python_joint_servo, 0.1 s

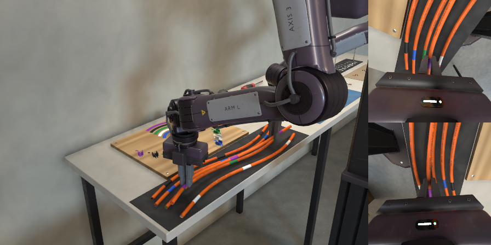R joints -21 30 -30 101 -32 -64 -18, 234 -165 825, 0 0 -100, 100 -5 0, 8. L joints -25 10 -3 97 -24 -69 -46, 290 225 826, 0 0 -100, -97 -26 0, 8. Torso joints 945. Base. Camera -238 825 1385, 60 -68 -43, -76 -65 -3
right.servo_j([-0.359, 0.532, -0.525, 1.765, -0.556, -1.111, -0.321])
right.gripper.move(0.008)
left.servo_j([-0.436, 0.177, -0.048, 1.696, -0.419, -1.213, -0.796])
left.gripper.move(0.008)
torso.move(0.945)
base.move(0.000, 0.000, 0.000)

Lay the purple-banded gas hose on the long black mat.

right.servo_j([-0.349, 0.575, -0.591, 1.764, -0.521, -1.082, -0.366])
right.gripper.move(0.000)
left.servo_j([-0.458, 0.191, -0.052, 1.693, -0.415, -1.187, -0.848])
left.gripper.move(0.000)
